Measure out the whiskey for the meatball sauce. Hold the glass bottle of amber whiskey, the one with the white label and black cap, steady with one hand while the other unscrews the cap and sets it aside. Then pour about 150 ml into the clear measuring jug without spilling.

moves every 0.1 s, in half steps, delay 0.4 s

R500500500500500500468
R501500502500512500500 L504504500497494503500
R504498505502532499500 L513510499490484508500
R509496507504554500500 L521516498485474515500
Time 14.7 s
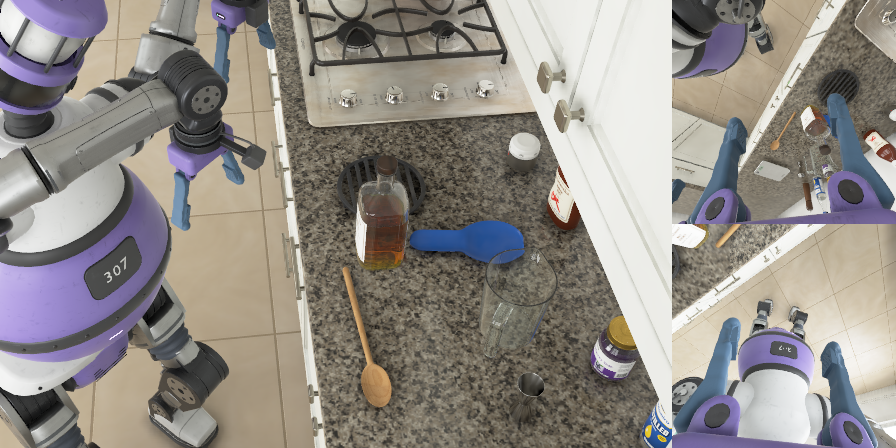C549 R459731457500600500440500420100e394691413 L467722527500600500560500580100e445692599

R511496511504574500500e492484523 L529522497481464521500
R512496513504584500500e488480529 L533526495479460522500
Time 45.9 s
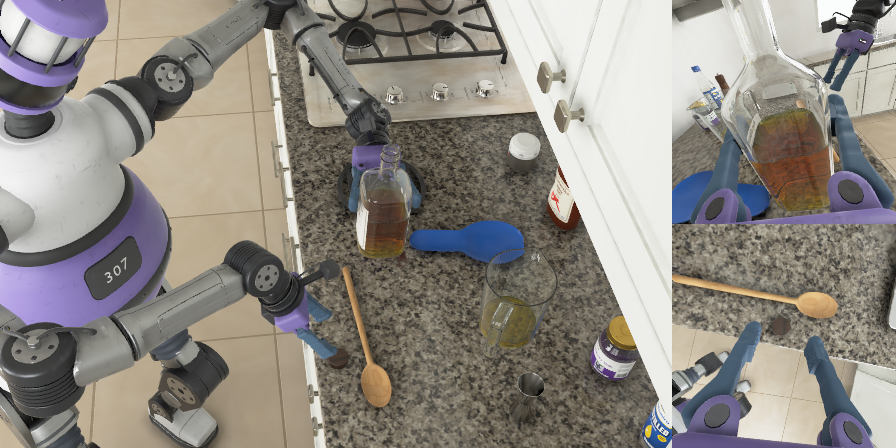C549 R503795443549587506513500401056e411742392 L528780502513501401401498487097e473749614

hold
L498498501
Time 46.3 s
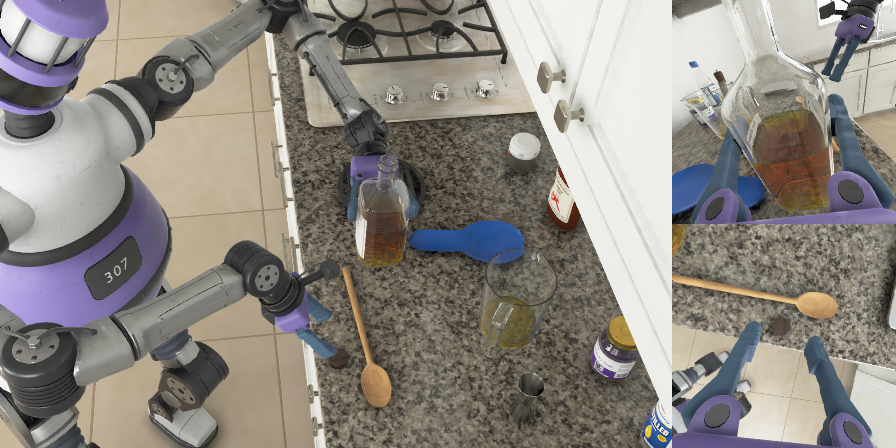C549 R503795443549587506513500401056e411742392 L528787502513500401401499487097e475751612

L500500500501498497510
hold
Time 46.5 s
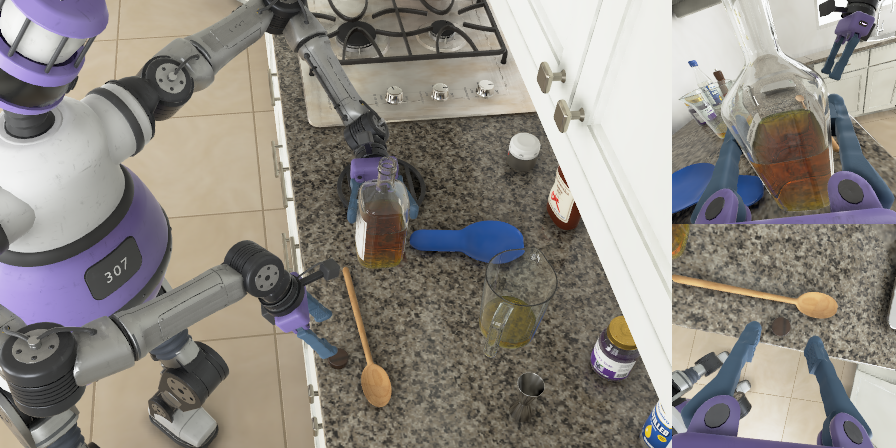C549 R503795443549587506513500401056e411742392 L528787502513500401401499487097e475751612

hold
L498504501501500502500
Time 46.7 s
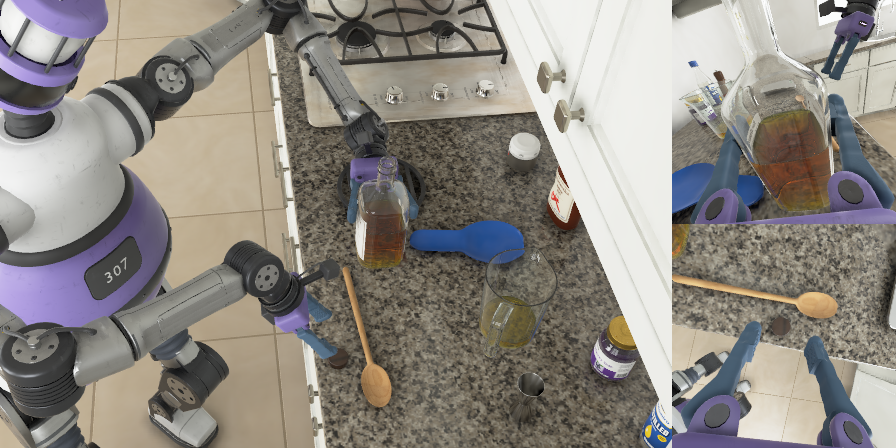C549 R503795443549587506513500401056e411742392 L528787502513500401401499487097e475751612

hold
hold
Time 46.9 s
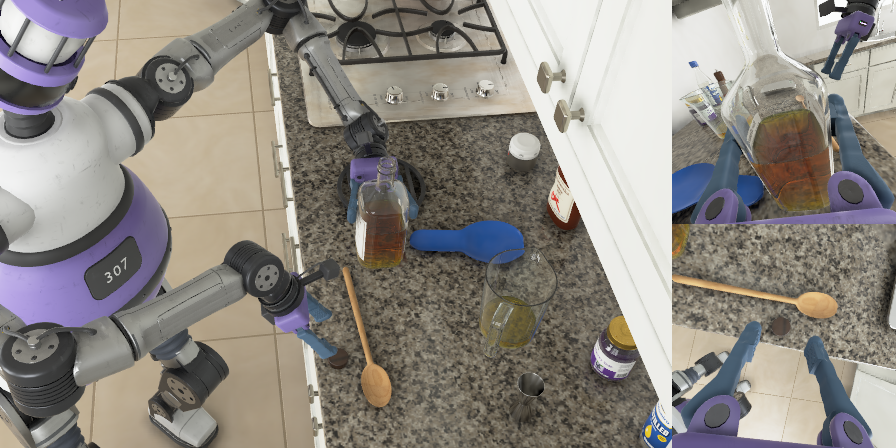C549 R503795443549587506513500401056e411742392 L528787502513499401401500487099e475751612

hold
hold
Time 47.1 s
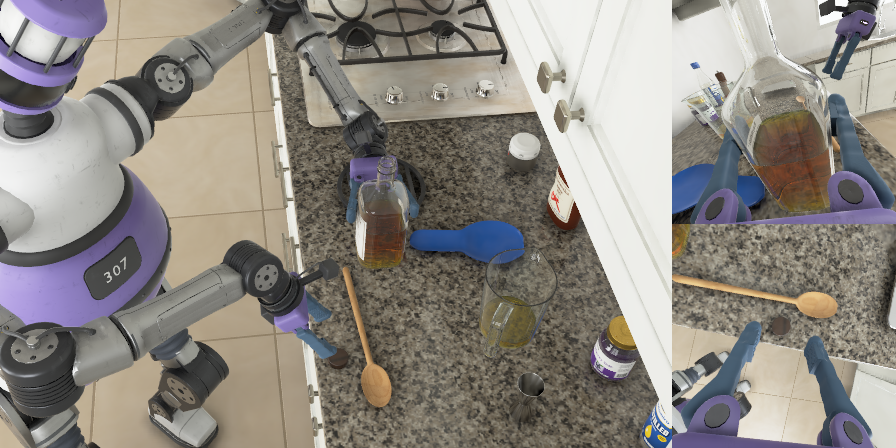C549 R503795443550587506513500401056e411742392 L528787502514500401401501486100e475751612

hold
L497498519
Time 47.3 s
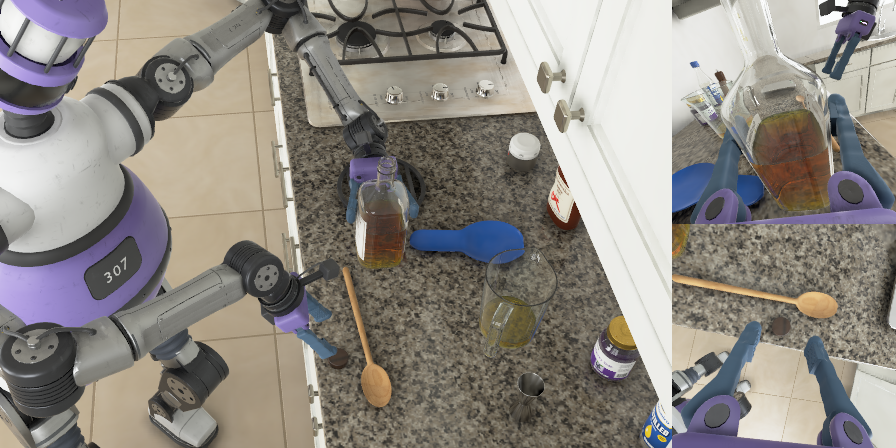C549 R503795443550587506513500401056e411742392 L528787502514500401401500486100e475751612

L493494542
L492488564
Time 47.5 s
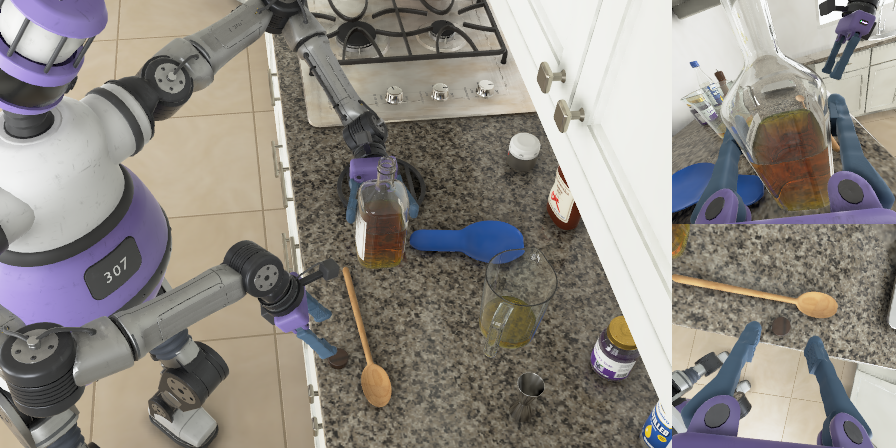C549 R503795443550587506513500401056e411742392 L528787502514500401401500486100e475751612

L490480575
L490466575
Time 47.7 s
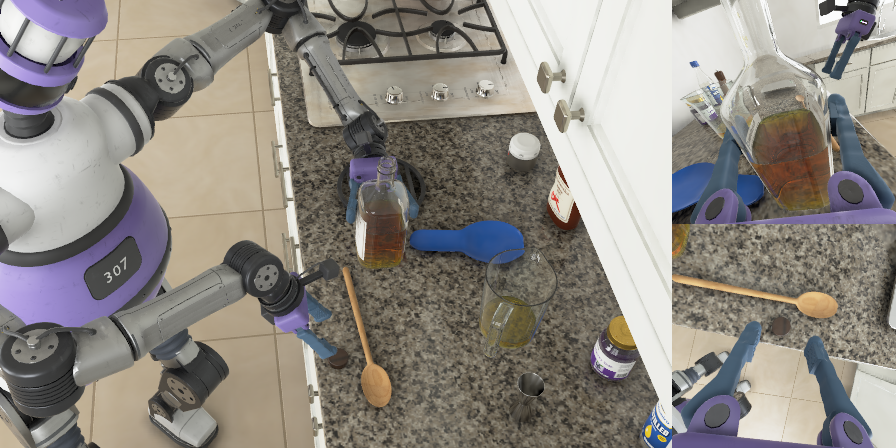C549 R503795443550587506513500401056e411742392 L528787502514500401401500486100e475751612

L490456571
L491448568
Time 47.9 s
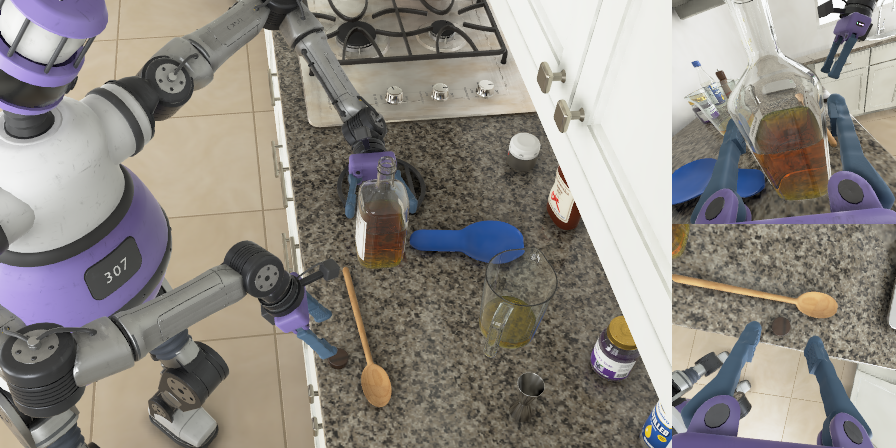C549 R503795443550587506513500401056e411742392 L527786508514500401401500486100e470747615

L492448564e449466517
L493456552
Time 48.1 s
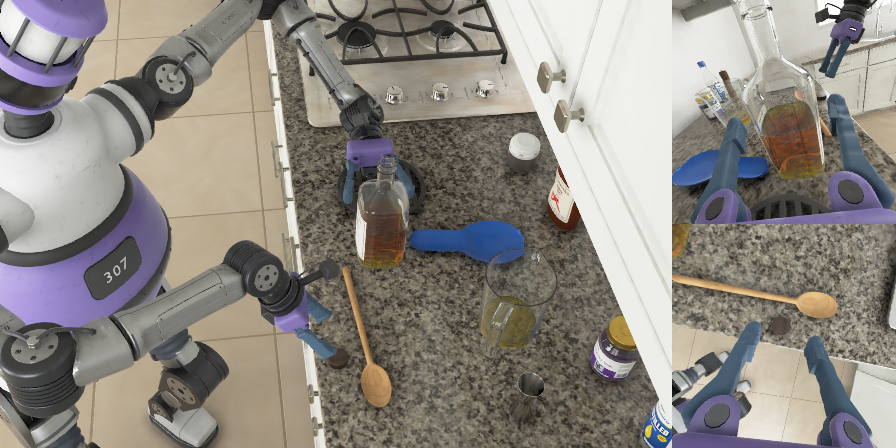C549 R503795443550587506513500401056e411742392 L526784517514500401401500486100e465742618

L494468539
L498484520
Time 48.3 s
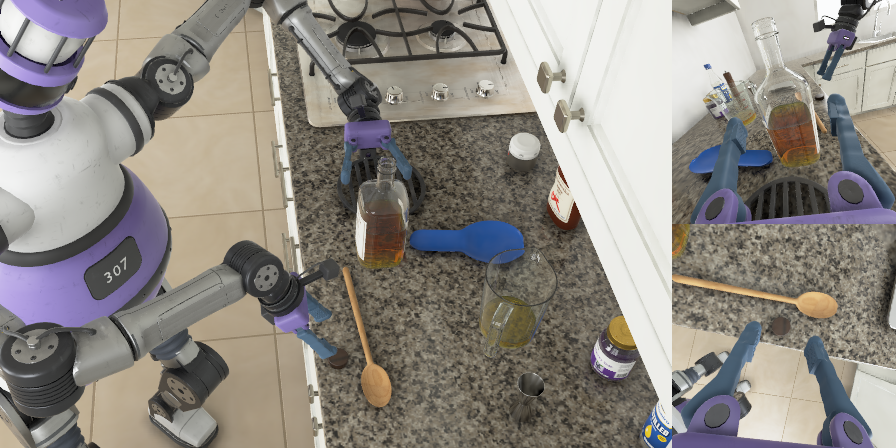C549 R503795443550587506513500401056e411742392 L525780523514500401401500486100e462739619

hold
L500500500
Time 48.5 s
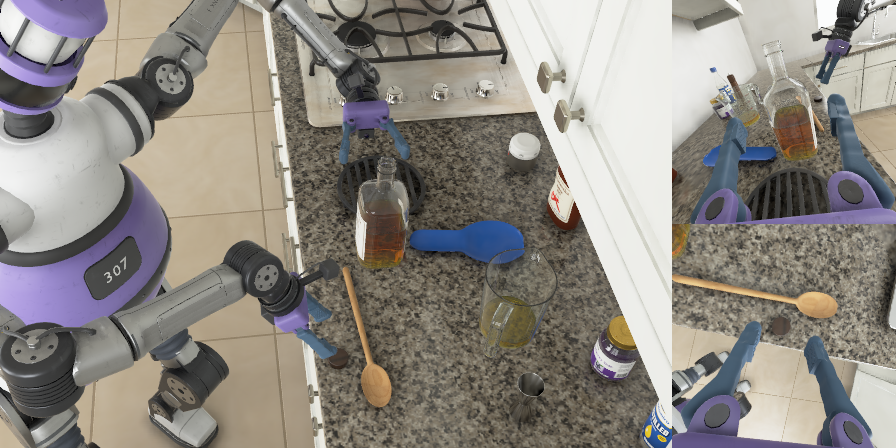C549 R503795443550587506513500401056e411742392 L524774530514500401401500486100e456735621

hold
hold
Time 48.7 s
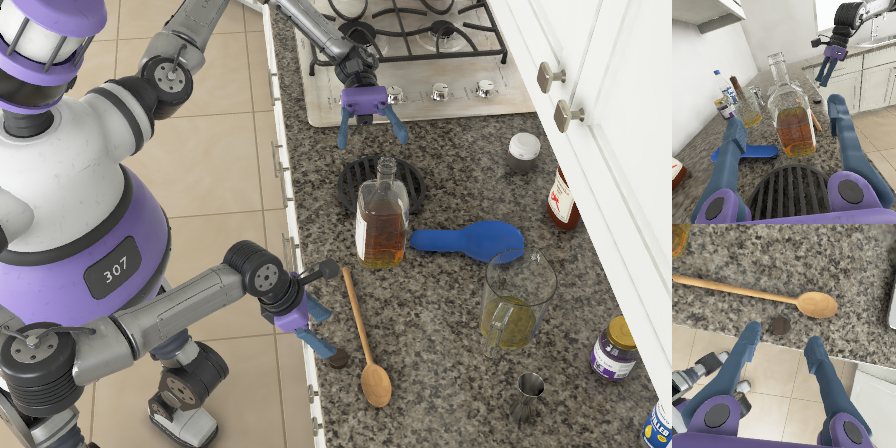C549 R503795443550587506513500401056e411741392 L523770535514500401401500486100e452732622

hold
L502500499
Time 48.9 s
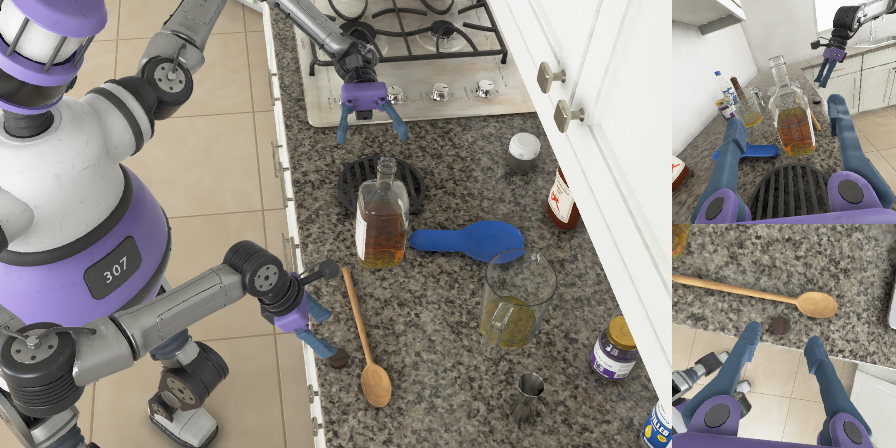C549 R503795443550587506513500401056e411741392 L523770535514500401401500486100e452732622

L504502498
hold
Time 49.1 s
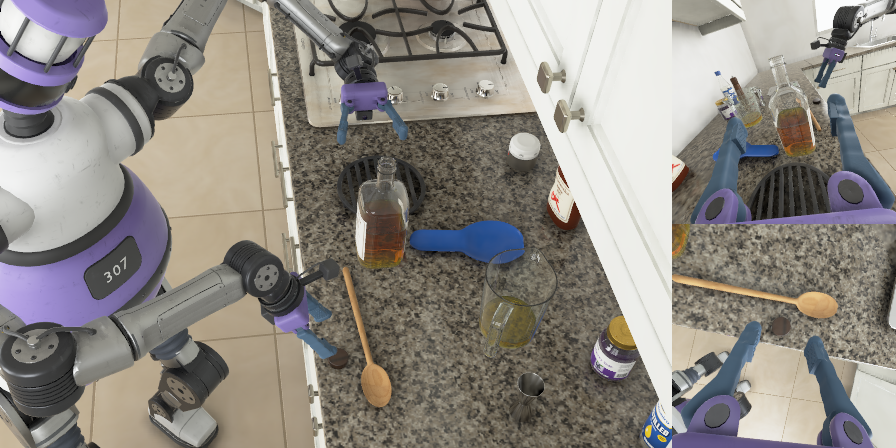C549 R503795443550587506513500401056e411741392 L523770536514500401401500486100e452732622

hold
hold
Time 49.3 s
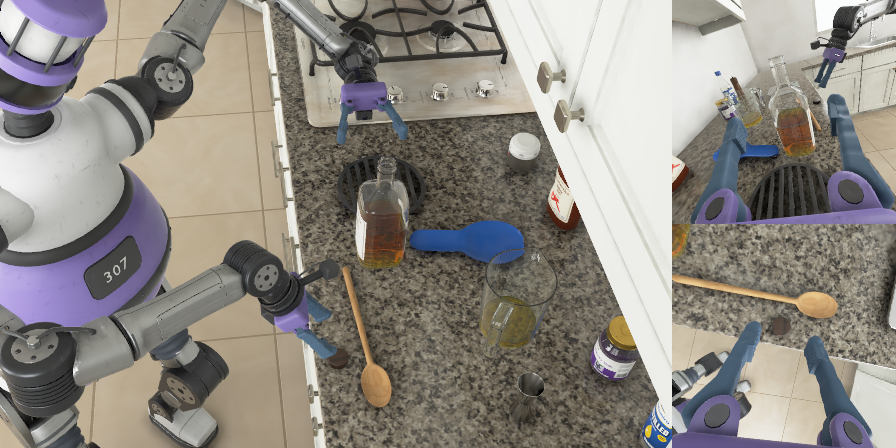C549 R503795443550587506513500401056e411741392 L523770535514500401401500486100e452732622

hold
hold
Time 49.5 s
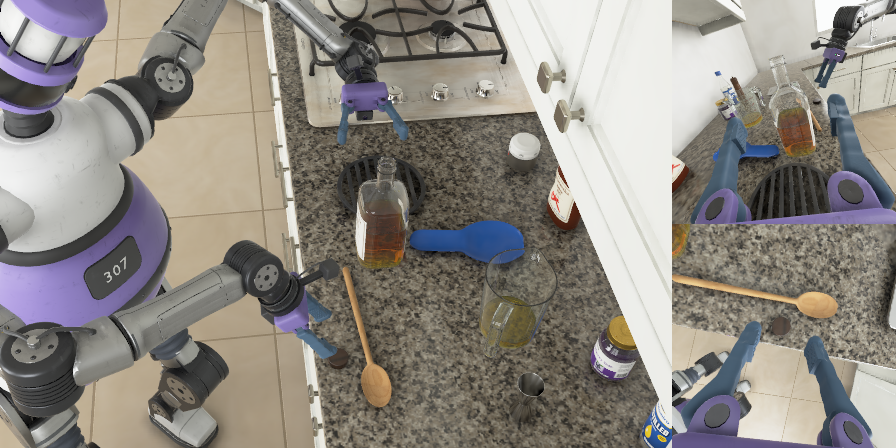C549 R503795443550587506513500401056e411741392 L523770535514500401401500486100e453733622

hold
hold
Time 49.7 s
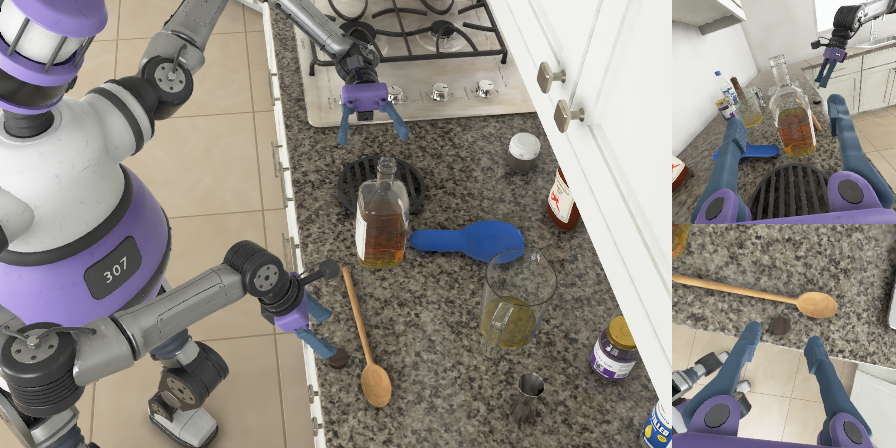C549 R503795443550587506513500401056e411741392 L523770535514500401401500486100e453733622

hold
hold
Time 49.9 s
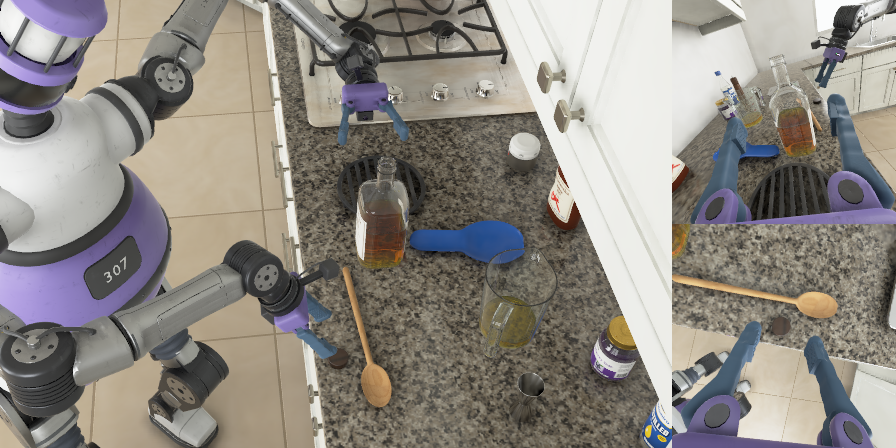C549 R503795443550587506513500401056e411741392 L523770535514500401401500486100e453733622

hold
hold
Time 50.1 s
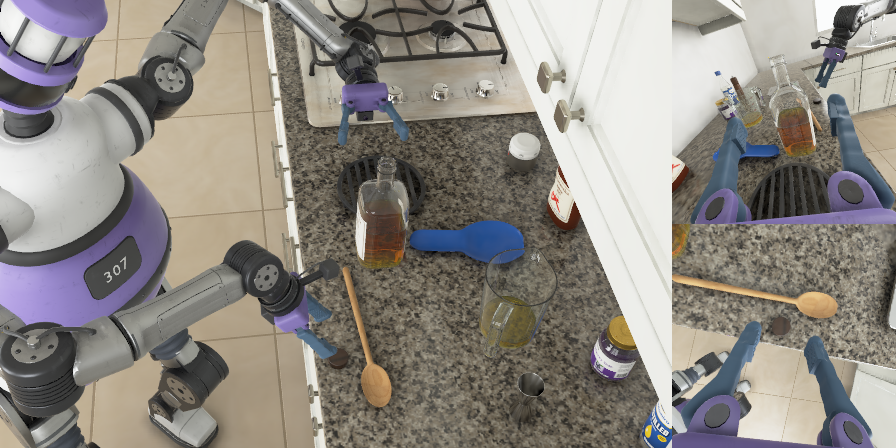C549 R503795443550587506513500401056e411741392 L523770535514500401401500486100e453733622

hold
hold
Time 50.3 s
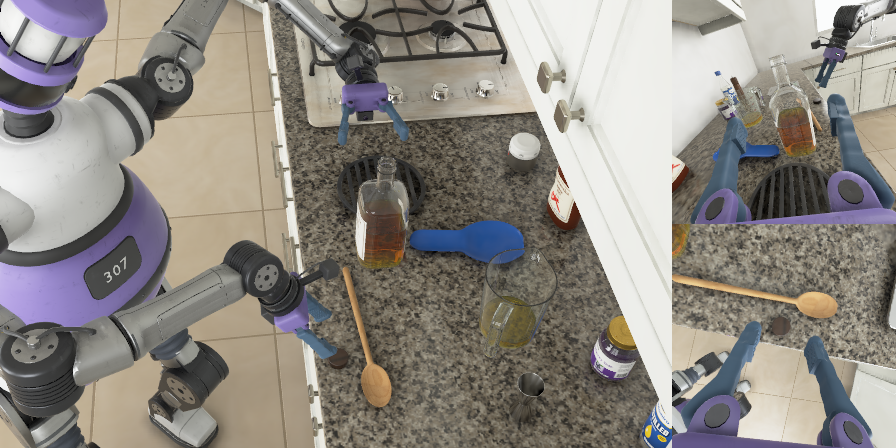C549 R503795443550587506513500401056e411741392 L523770535514500401401500486100e453732622

hold
hold
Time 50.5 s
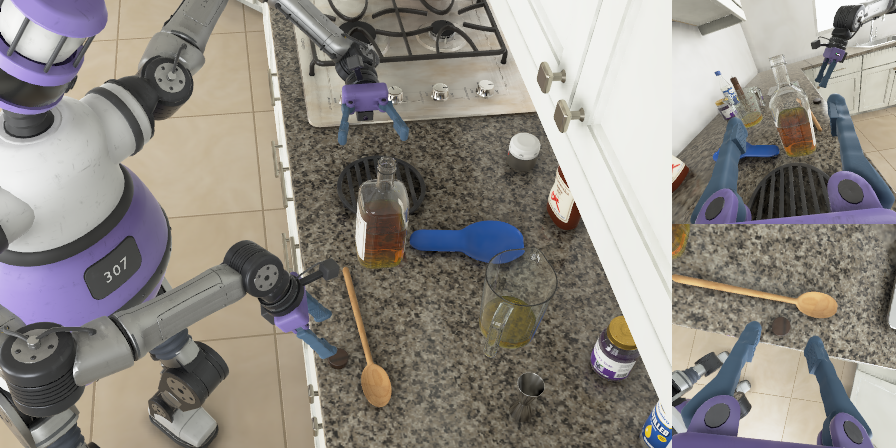C549 R503795443550587506513500401056e411741392 L523770535514500401401500486100e453732622

hold
hold
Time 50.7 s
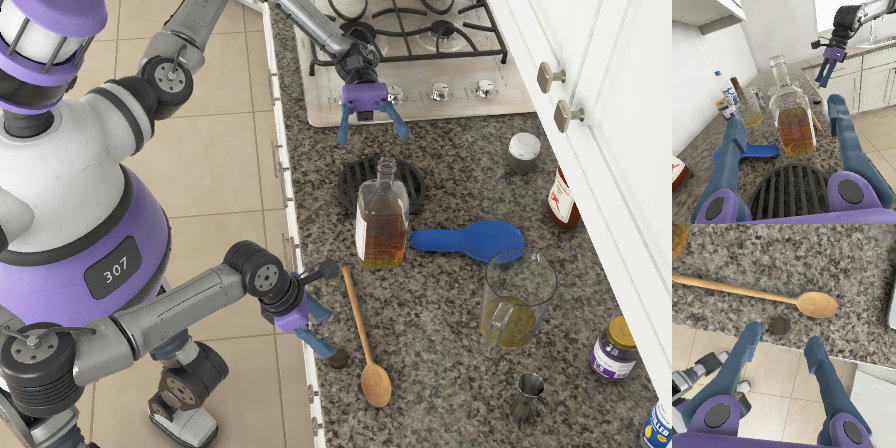C549 R503795443550587506513500401056e411741392 L523770535514500401401500486100e453732622

hold
hold
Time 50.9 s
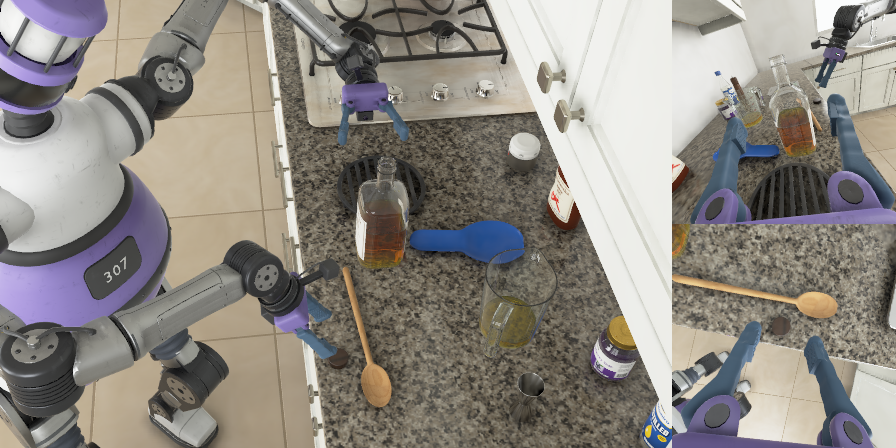C549 R503795443550587506513500401056e411741392 L523770535514500401401500486100e453732622

done
